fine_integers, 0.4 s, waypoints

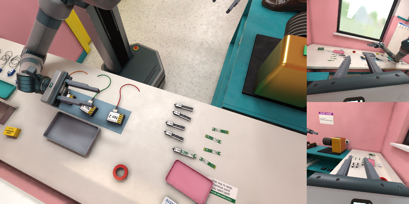R 366 -530 233, 96 27 -10, 27 -96 -3, 48. L 611 35 289, -13 -99 -10, -93 8 36, 58. Camera 738 -625 787, -28 30 -91, 86 51 -9
36571,-53001,23305,-21712,-2698,-19528,4773,61117,3468,28945,13696,-10667,7997,5816

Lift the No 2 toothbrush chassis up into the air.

52350,-56393,16651,-25384,-2819,-15585,2973,61196,-10544,22288,12791,-16532,7461,2816
